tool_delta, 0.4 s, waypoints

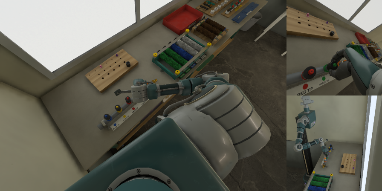R -37 641 316, 0 100 1, -4 -1 100, 25, tips 15 26 124, 24 66 125, 6 66 125, -11 43 56, -22 42 51. Base. Head -34 66. Camera 753, 0 91 40, 100 0 0

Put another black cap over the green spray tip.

R501498499500499520485t502514497i499493498m500493498r500500500l501499501 B500500500
